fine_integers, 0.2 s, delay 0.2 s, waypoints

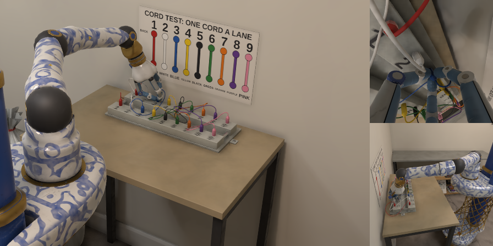R 699 69 52, 24 -37 -90, 42 -80 44, 7, tips 0 -10 143, 10 7 144, -10 7 144. Base. Camera -830 -803 940, 78 39 -49, 47 -88 5
69861,6930,5150,26223,6622,1970,708,0,-960,14337,1047,745,14387,-969,737,14402,0,0,0

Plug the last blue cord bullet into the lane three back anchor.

69868,6941,5023,26371,6635,2013,1022,0,-1084,14355,1211,861,14433,-1155,845,14455,-14,-4,1
